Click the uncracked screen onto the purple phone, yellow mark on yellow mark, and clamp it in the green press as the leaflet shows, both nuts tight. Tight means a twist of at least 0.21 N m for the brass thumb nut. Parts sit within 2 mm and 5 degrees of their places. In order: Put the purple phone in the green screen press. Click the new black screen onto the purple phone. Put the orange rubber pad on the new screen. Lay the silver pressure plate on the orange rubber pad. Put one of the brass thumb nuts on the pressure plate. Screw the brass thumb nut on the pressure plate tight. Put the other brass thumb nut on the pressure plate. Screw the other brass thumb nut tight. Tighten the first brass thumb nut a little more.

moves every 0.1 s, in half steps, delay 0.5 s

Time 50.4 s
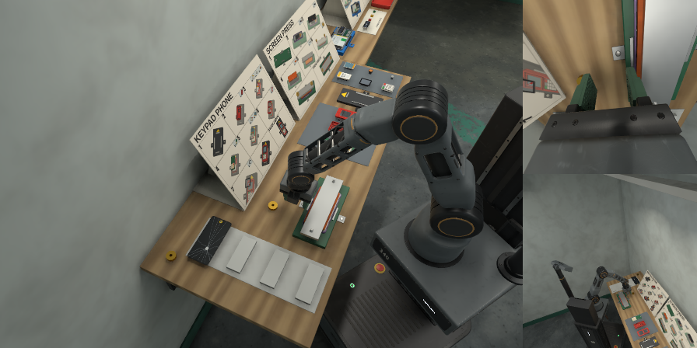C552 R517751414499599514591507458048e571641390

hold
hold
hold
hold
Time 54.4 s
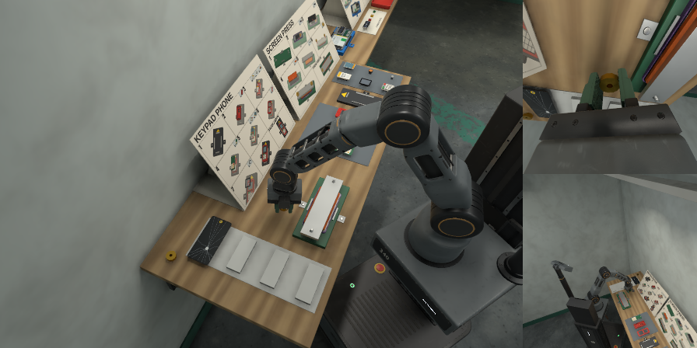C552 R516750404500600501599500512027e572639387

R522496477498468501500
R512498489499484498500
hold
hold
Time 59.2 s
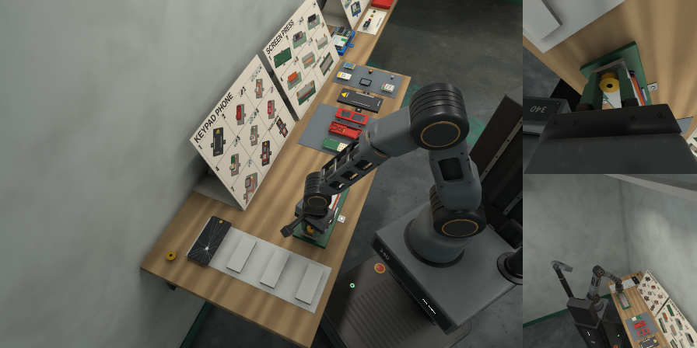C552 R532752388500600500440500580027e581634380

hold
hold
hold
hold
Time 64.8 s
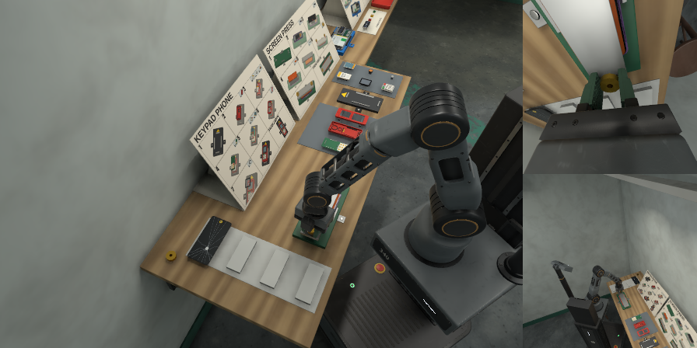C552 R532752388500600500570500428027e581634380

R498502501500616500500
R498502501500618500500
R498502501500618500500
R498502501500618500500
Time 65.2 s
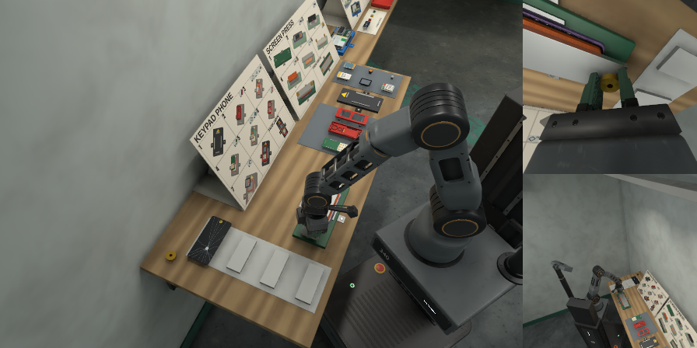C552 R532752388500600500503500400027e581634380

R498502501500618500500
R498502501500618500500
R498500501500618500500
R498500501500616500500
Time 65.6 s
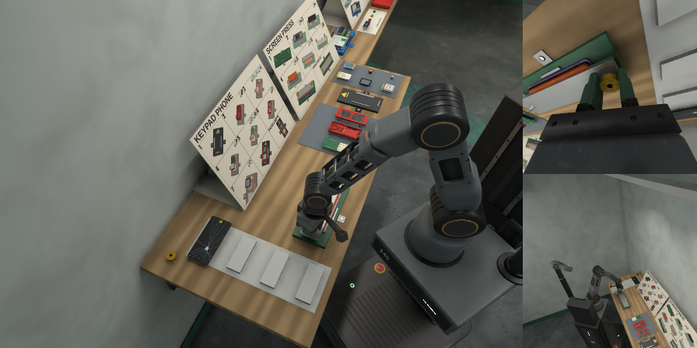C552 R532752388500600500420500440027e581634380

R498500501500616500500
R498502501500618500500
R500502500500618500500
R500502500500618500500
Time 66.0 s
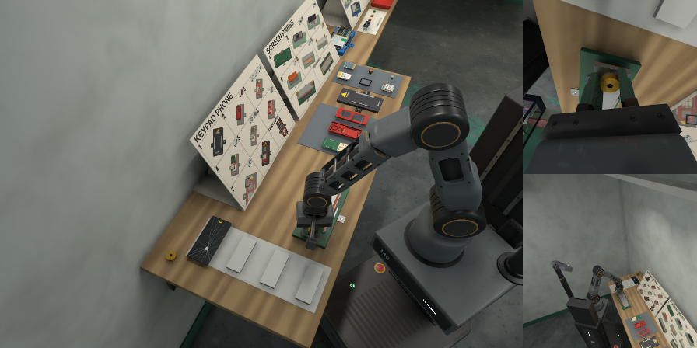C552 R532752388500600500402500520027e581634380

R500502500500610500511
R500500500500570500500
R500500500500528500500
hold
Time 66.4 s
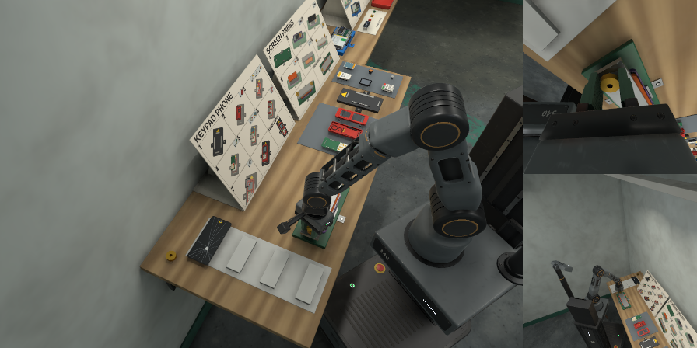C552 R532752388500600500450500587027e581634380

hold
hold
hold
hold
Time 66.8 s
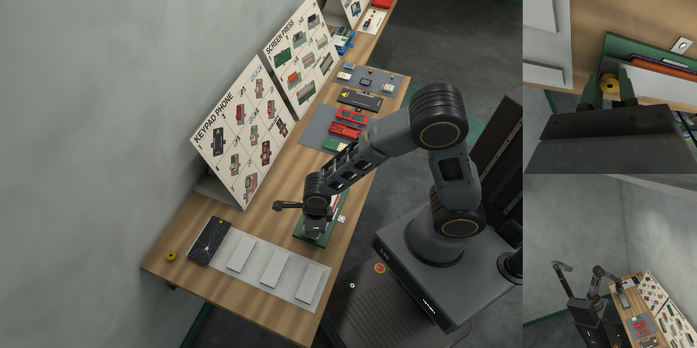C552 R532752388500600500501500600032e581634380

R500500500500452500500
R500500500500406500500
R500500500500384500500
R500500500500384500500
R500500500500382500500
R500500500500382500500
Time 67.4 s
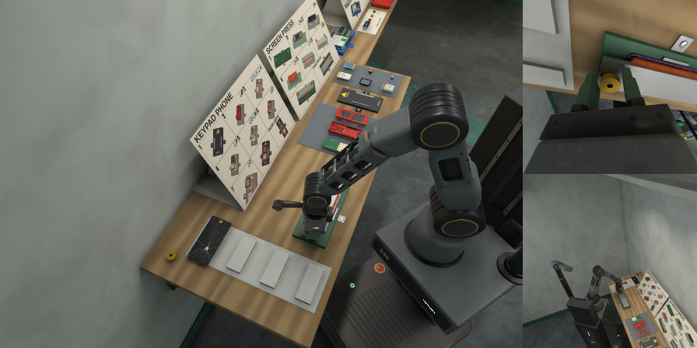C552 R532752388500600500498500600038e581634380

R500500500500382500500
R500500500500384500500
R500500500499384498500
R500500500499384498500
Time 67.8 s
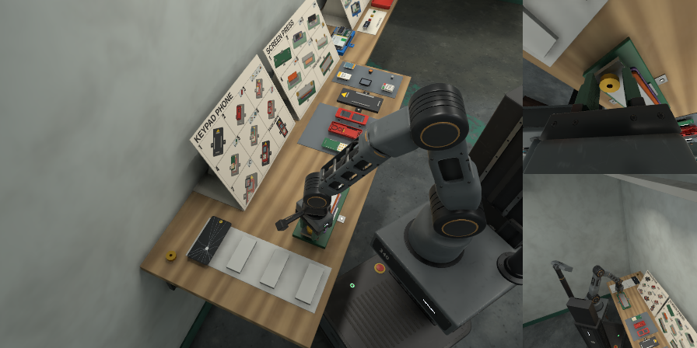C552 R532752388500600500425500567038e581634380

R500500500500382500500
R500500500500382500500
R500500500500382500500
R500500500500384500500
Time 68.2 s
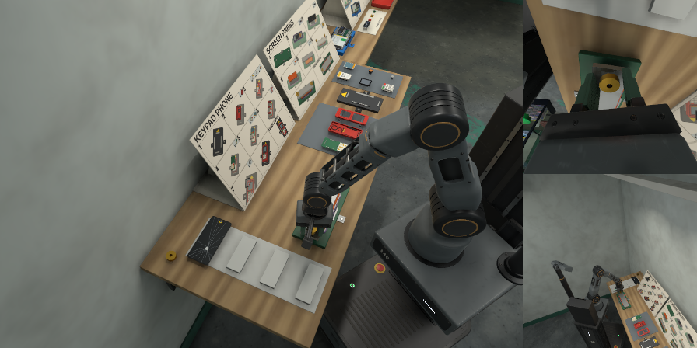C552 R532752388500600500401500488038e581634380

R500500500500384500500
R500500500500382500500
R500500500500382500500
R500500500500384500500
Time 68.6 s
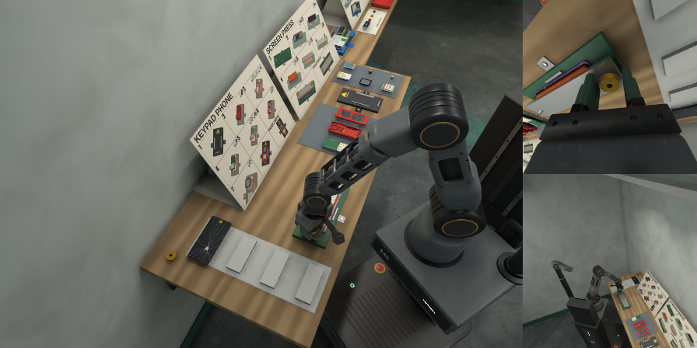C552 R532752388500600500443500418038e580634380

R500500500500384500500
R500500500500382500500
R500500500500382500500
R500500500500384500500
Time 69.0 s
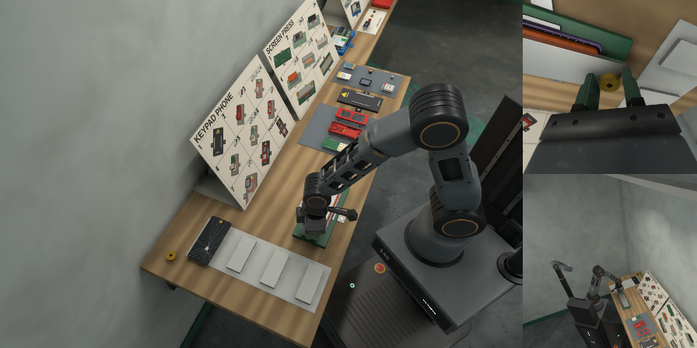C552 R532752388500600500524500403038e580634380

R500500500500384500500
R500500500500382500500
R500500500500382500500
R500500500500390500482
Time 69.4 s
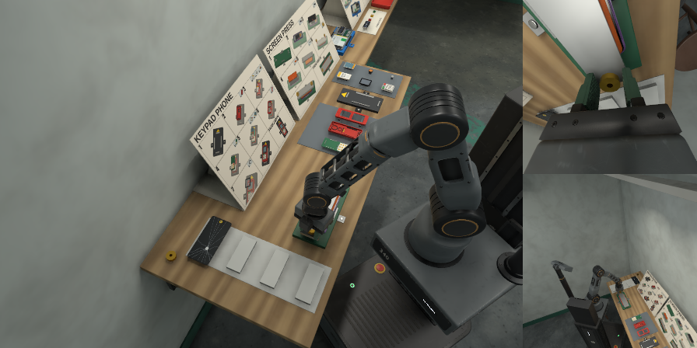C552 R532753388500600500589500454038e581634380

R500500500500430500500
R500500500500474500500
R500500500500496500500
hold
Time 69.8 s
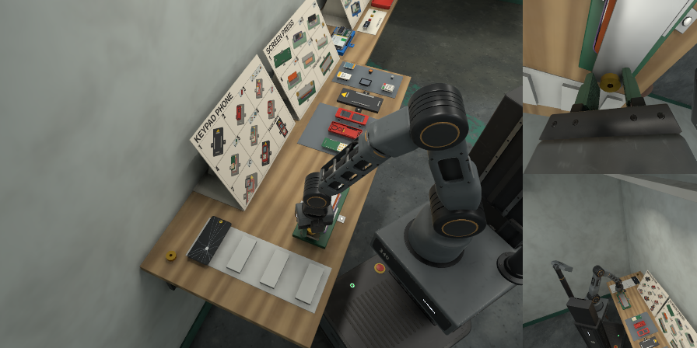C552 R532753388500600500593500536038e581634380

hold
hold
hold
hold
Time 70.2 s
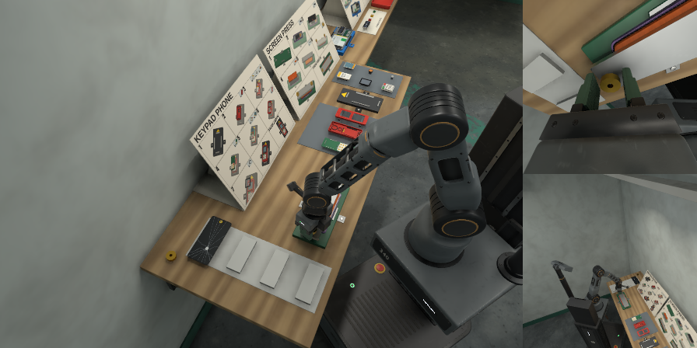C552 R532753388500600500571500570038e580634380

R498500501500500500490
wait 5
R498500501500546500500
R498500501500594500500
R498500501500616500500
R498500501500618500500
R498500501500620500500
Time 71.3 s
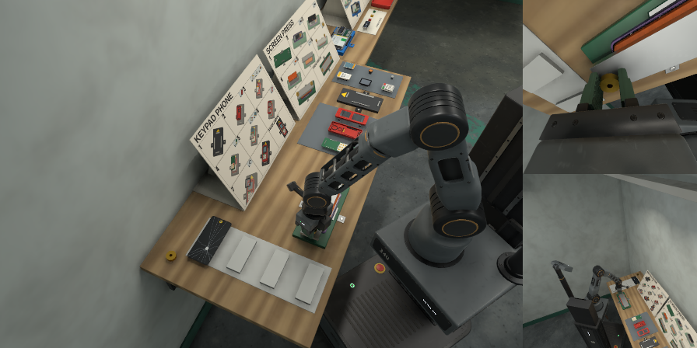C552 R532753388500600500571500571027e580634380

R498500501500620500500
R498500501500618500500
R498500501500618500500
R498500501500618500500
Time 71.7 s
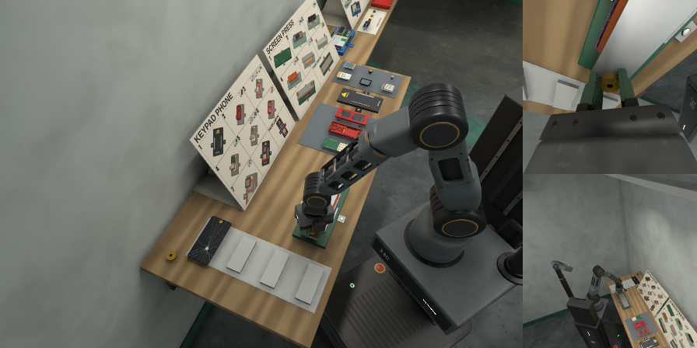C552 R532753388500600500600500505027e580634380

R498500501500618500500
R498500501502618499500
R498500501502618499500
R498500501500618500500
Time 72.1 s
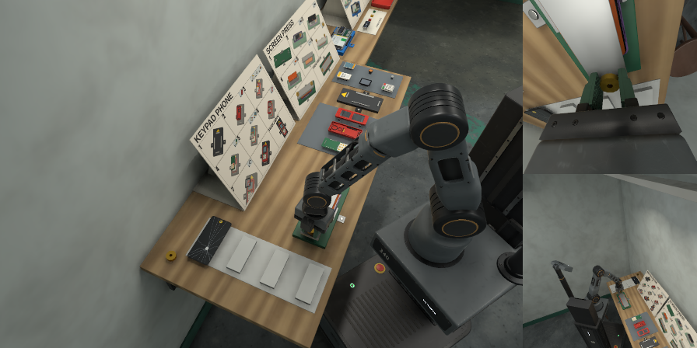C552 R532753388500600500570500428027e580634380

R498500501500620500500
R498500501500618500500
R498500501500618500500
R498500501500618500500
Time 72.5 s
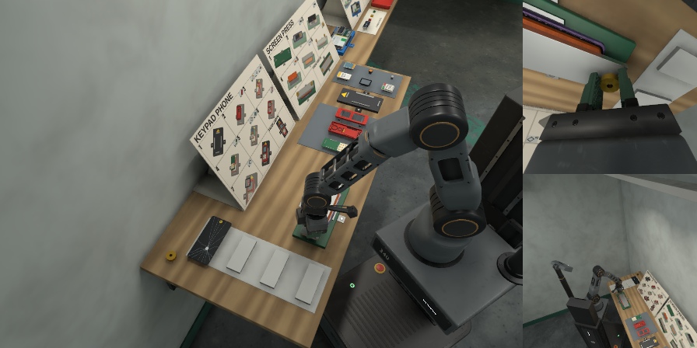C552 R532753388500600500493500400027e580634380

R498500501500620500500
R498500501500618500500
R498500501502618499500
R498500501502618499500
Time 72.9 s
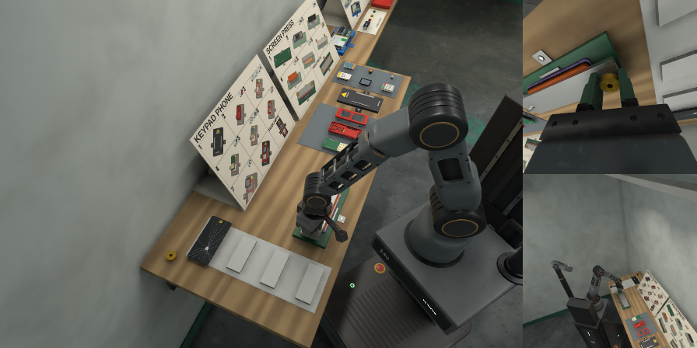C552 R532753388500600500421500439027e580634380

R498500501500618500500
R498500501500618500500
R498500501500620500500
R498500501500620500500
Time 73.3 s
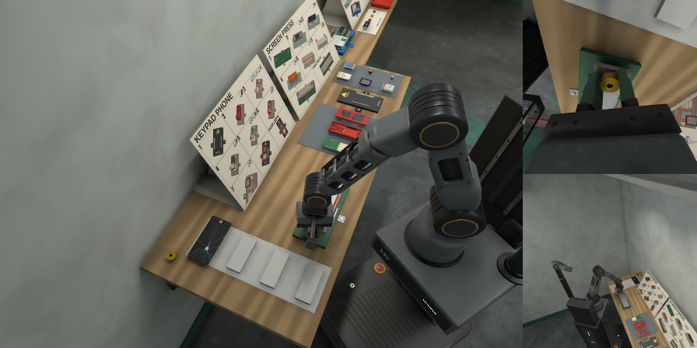C552 R532753388500600500400500509027e580634380

R498500501500610500511
R498500501500572500500
hold
hold
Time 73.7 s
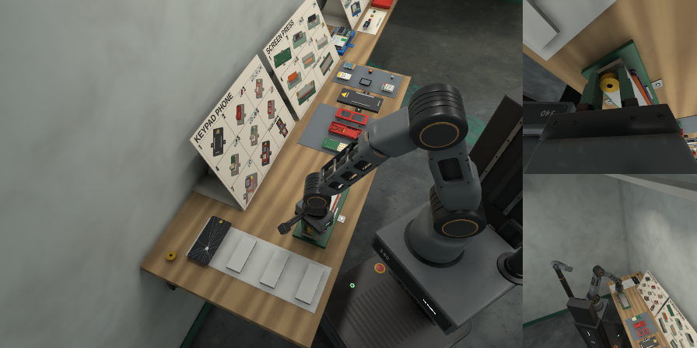C552 R532753388500600500449500586027e580634380

R500500500
hold
hold
hold
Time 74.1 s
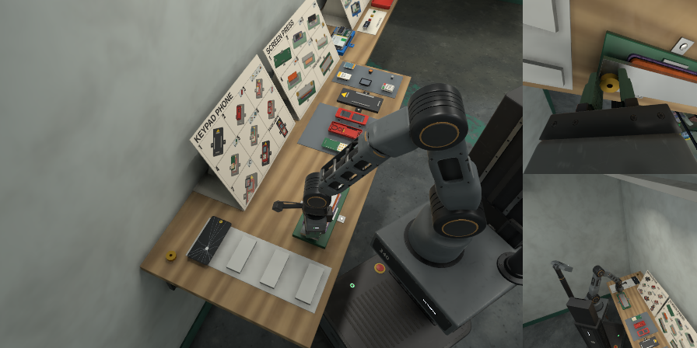C552 R532753388500600500499500600027e580634380

R500500500500454500500
R500500500500406500500
R500500500500384500500
R500500500500384500500
R500500500500384500500
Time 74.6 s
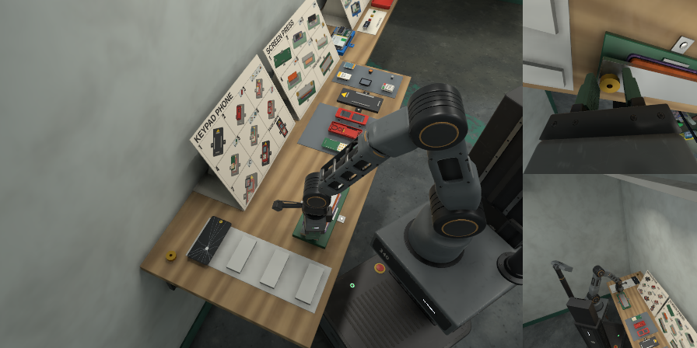C552 R532753388500600500500500600038e580634380

R500500500500382500500
R500500500500382500500
R500500500500384500500
R500500500500384500500
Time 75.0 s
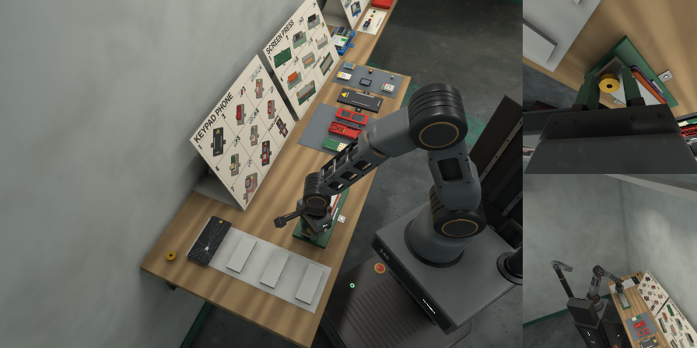C552 R532753388500600500432500574038e580634380

R500500500500382500500
R500500500500382500500
R500500500500382500500
R500500500500382500500
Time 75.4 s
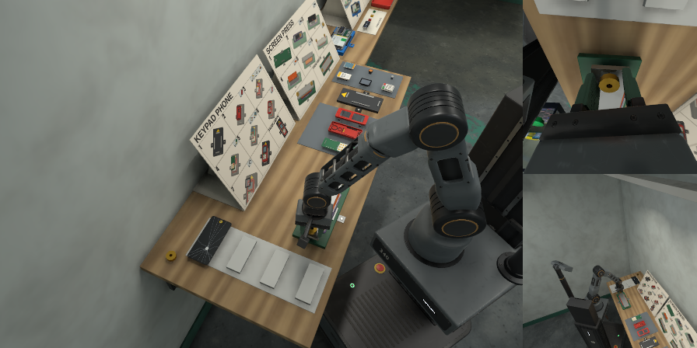C552 R532753388500600500400500498038e580634380

R500500500500384500500
R500500500500384500500
R500500500502382499500
R500500500502382499500
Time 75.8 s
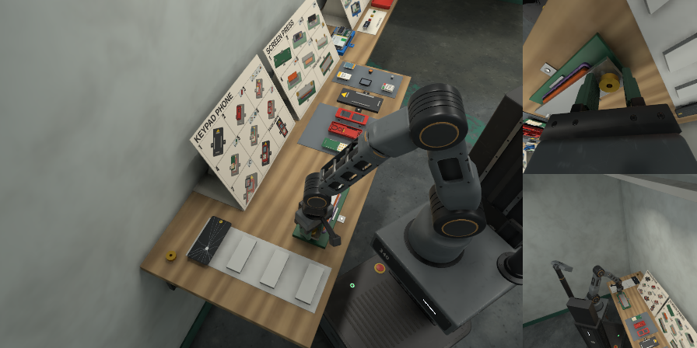C552 R532753388499600500435500424038e580634380

R500500500500382500500
R500500500499384498500
R500500500500384500500
R500500500500382500500
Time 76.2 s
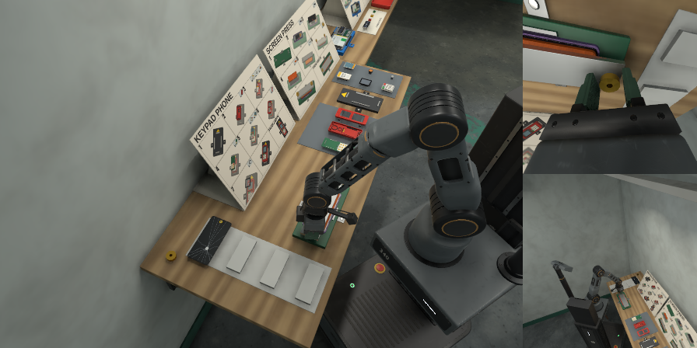C552 R532753388500600500514500401038e580634380

R500500500500382500500
R500500500500384500500
R500500500500384500500
R500498500500382500500
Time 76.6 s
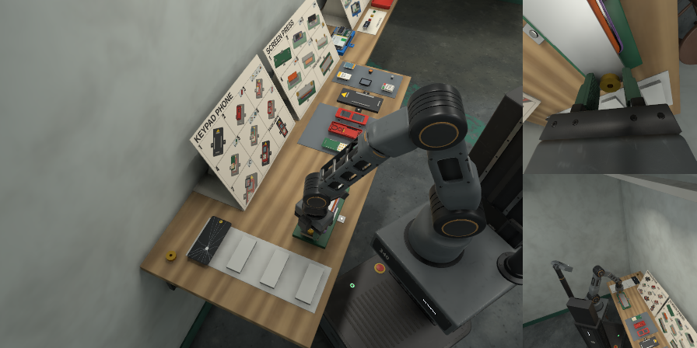C552 R532753388500600500583500445038e580634380

R500498500500390500482
R500500500500430500500
hold
R500500500500496500500
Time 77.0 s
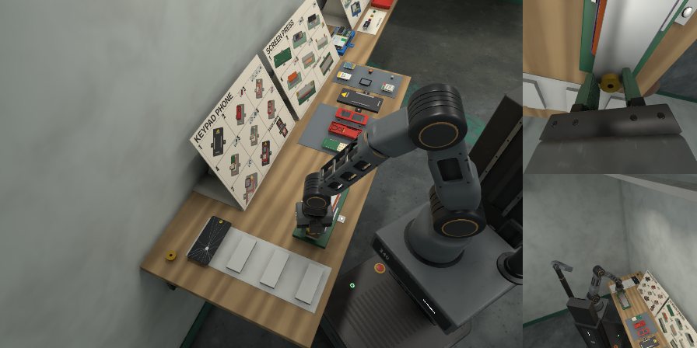C552 R532753388500600500597500526038e580634380

hold
hold
hold
hold
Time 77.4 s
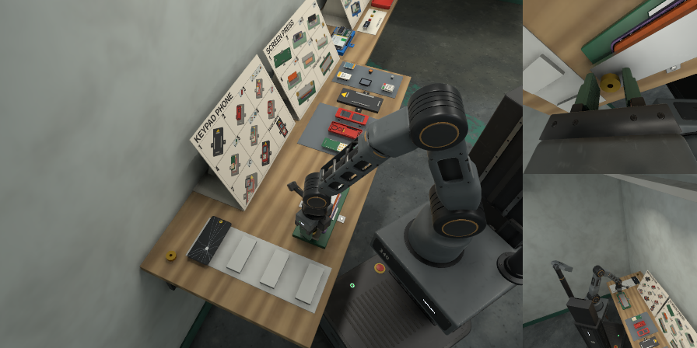C552 R532753388500600500571500570038e580634380

R500500500500546500490
R500500500500594500500
R500500500500616500500
R500500500500616500500
R500500500500618500500
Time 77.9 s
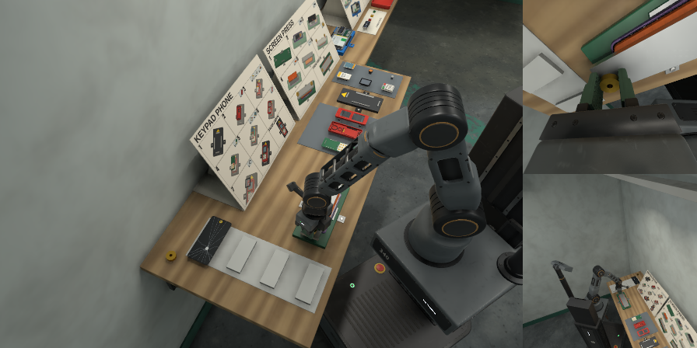C552 R532753388500600500571500571027e580634380

R500500500500618500500
R500500500500618500500
R498500501500618500500
R498500501500616500500
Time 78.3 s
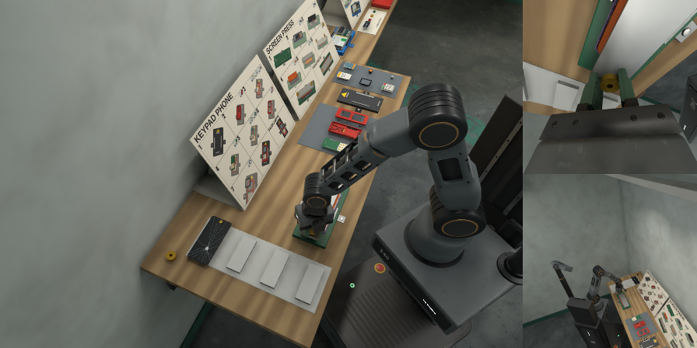C552 R532753388500600500600500505027e580634380

R498500501502616499500
R498500501502618499500
R498500501500618500500
R498500501500618500500
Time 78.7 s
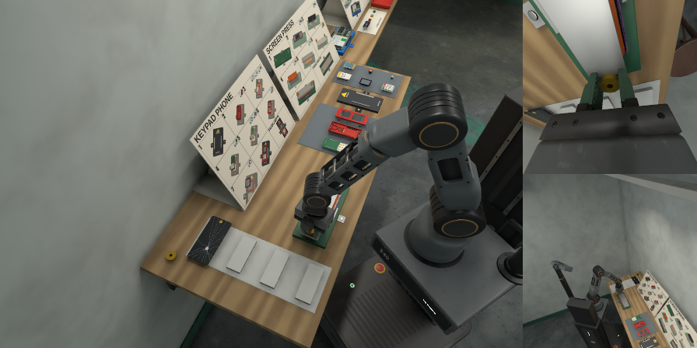C552 R532753388500600500569500428027e580634380

R498500501500616500500
R498500501500616500500
R498500501502618499500
R498500501502618499500
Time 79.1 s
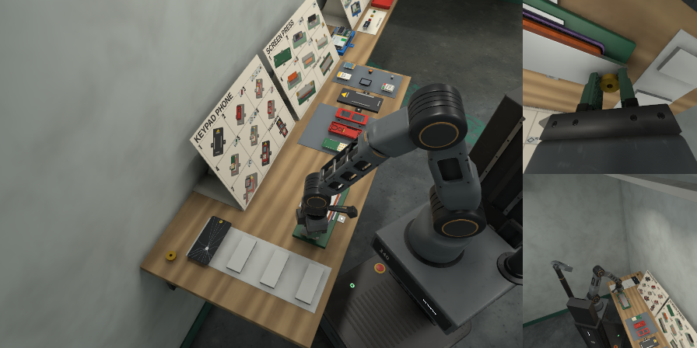C552 R532753388500600500492500400027e580634380

R498500501502618499500
R498500501502616499500
R498500501502616499500
R498500501502618499500
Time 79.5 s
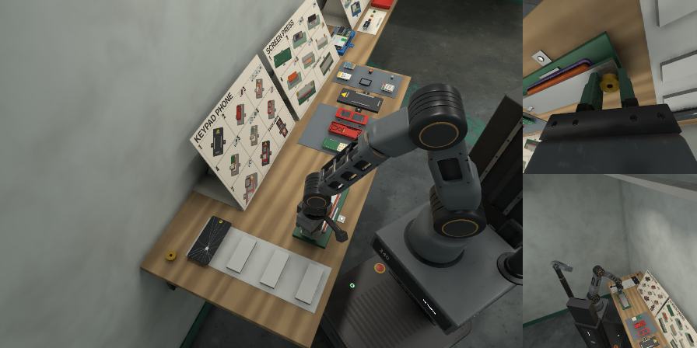C552 R532753388500600500420500440027e580634380

R498500501500618500500
R498500501500616500500
R498500501500616500500
R500500500500618500500
